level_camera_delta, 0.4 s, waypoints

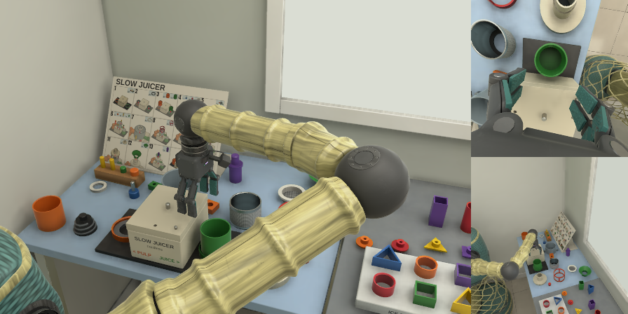R -103 753 1009, 0 100 0, -48 0 -88, 90. Base. Camera 926, -1 53 85, 100 1 0

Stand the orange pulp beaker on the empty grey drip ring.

R341497547500500500500 B500500500
